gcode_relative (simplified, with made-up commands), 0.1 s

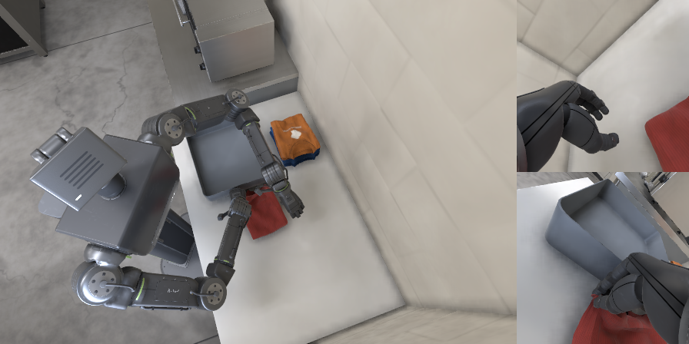R 246 182 43, 0 0 -100, -47 88 -1, 0, tips 9 33 105, 17 42 105, 5 44 107, -11 39 102, -23 40 92. L 476 171 132, 10 4 -99, -75 66 -5, 29, tips 13 -19 104, 18 -61 105, 3 -60 105, -11 -61 102, -23 -62 91. Base. Camera 485 -136 1208, -14 37 -92, 97 25 -5

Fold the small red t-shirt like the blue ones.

T1 G91 G1 X1.2 Y1.9 Z1.0 A0.4 B0.3 C-0.5 S0.0
